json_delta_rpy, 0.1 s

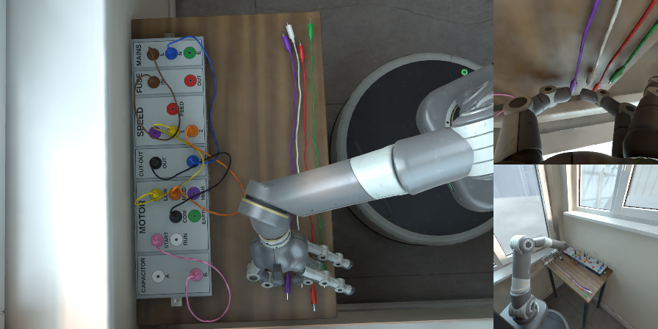R 590 127 22, 7 58 -81, -91 37 18, 14, tips 0 -20 157, 30 125 157, 0 17 160, -30 125 157. Base. Camera 614 12 1373, -4 -11 -99, -90 43 -1

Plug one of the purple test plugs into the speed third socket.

{"arm": {"position": {"x": 0.2, "y": -0.3, "z": -4.1}}}
